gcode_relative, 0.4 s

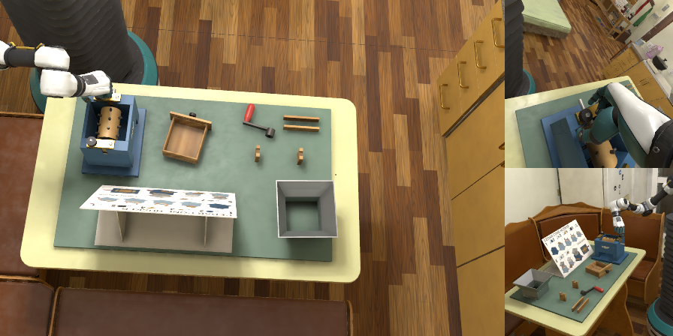R 413 -295 196, 0 0 -100, 33 94 0, 37, tips 15 11 124, 15 82 125, 7 44 74, -10 40 66, -22 39 60. Base. Camera 1145 -796 1817, -13 33 -94, 83 54 8

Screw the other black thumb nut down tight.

G91 G1 X0.0 Y0.0 Z0.0 A0.0 B0.0 C0.0 S25.2
M100 (thumb) 0.1 4.9 0.0
M100 (index) 0.0 -6.8 0.0
